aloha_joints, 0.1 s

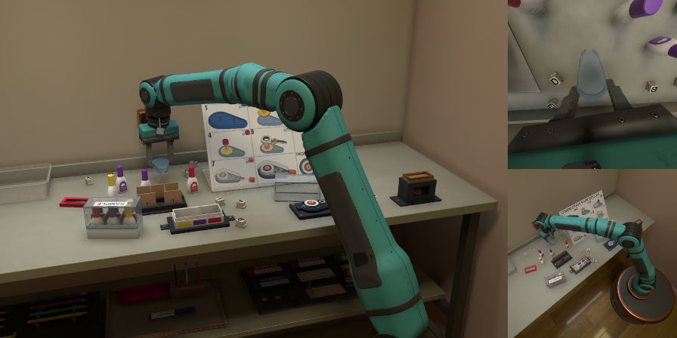R joints -11 25 77 -3 71 22, 916 157 68, 14 -3 -99, 17 99 0, 51. Camera -515 823 661, 76 -54 -37, -58 -81 -1
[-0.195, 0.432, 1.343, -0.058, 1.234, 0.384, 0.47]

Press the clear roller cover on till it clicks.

[-0.196, 0.351, 1.382, -0.036, 1.268, 0.220, 0.38]
